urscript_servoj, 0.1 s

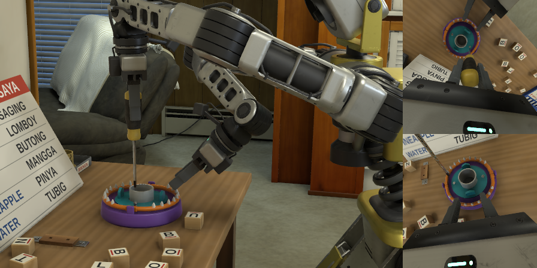R joints 99 4 -109 121 -127 100 131, 396 -4 84, 72 -15 -68, -20 -98 0, 45. L joints 115 10 -100 68 117 -96 67, 485 23 233, -3 -2 -100, -18 98 -1, 31. Torso joints 310. Base. Camera 366 1322 522, -1 -97 -25, -100 1 1
servoj([1.7365, 0.0747, -1.8974, 2.1150, -2.2234, 1.7508, 2.2820]) # right
rq_move(150) # right
servoj([2.0144, 0.1776, -1.7368, 1.1824, 2.0404, -1.6670, 1.1674]) # left
rq_move(182) # left
set_torso([0.310])
set_base([0.000, 0.000, 0.0000])

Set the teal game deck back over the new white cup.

servoj([1.7332, 0.0778, -1.9035, 2.1089, -2.2306, 1.7433, 2.2777]) # right
servoj([2.0113, 0.1824, -1.7372, 1.1916, 2.0376, -1.6626, 1.1690]) # left
rq_move(205) # left
set_base([0.000, 0.000, 0.0002])
